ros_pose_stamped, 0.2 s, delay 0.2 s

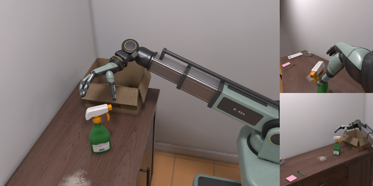R 713 96 244, -9 74 -67, 85 41 34, 96, tips 15 -10 123, 21 103 125, 4 104 125, -13 104 122. Camera 411 763 802, 17 -78 -61, -98 -21 0
pose: {position: {x: 0.7129, y: 0.0961, z: 0.2438}, orientation: {x: -0.429, y: -0.806, z: -0.336, w: 0.232}}
gripper: {position: 0.0960}
thumb: {thumb_x: 0.0149, thumb_y: -0.0105, thumb_z: 0.1234}
index: {index_x: 0.0212, index_y: 0.1033, index_z: 0.1247}
middle: {middle_x: 0.0042, middle_y: 0.1043, middle_z: 0.1253}
ring: {ring_x: -0.0126, ring_y: 0.1042, ring_z: 0.1221}

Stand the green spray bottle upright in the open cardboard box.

pose: {position: {x: 0.7128, y: 0.0995, z: 0.2444}, orientation: {x: -0.475, y: -0.782, z: -0.333, w: 0.225}}
gripper: {position: 0.0796}
thumb: {thumb_x: 0.0150, thumb_y: 0.0015, thumb_z: 0.1241}
index: {index_x: 0.0212, index_y: 0.0924, index_z: 0.1254}
middle: {middle_x: 0.0042, middle_y: 0.0954, middle_z: 0.1253}
ring: {ring_x: -0.0126, ring_y: 0.0969, ring_z: 0.1215}
